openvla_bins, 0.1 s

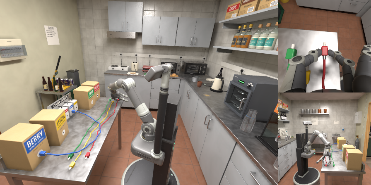R -266 87 1658, 10 50 86, 99 0 -12, 14, tips 0 -20 174, 30 122 160, 0 18 177, -30 126 156. Base. Camera 736, 4 -93 -37

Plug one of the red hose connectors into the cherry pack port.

128 128 128 128 128 128 1 128 128 128 128 128 128 128 128 128 128 128 128 128 128 128
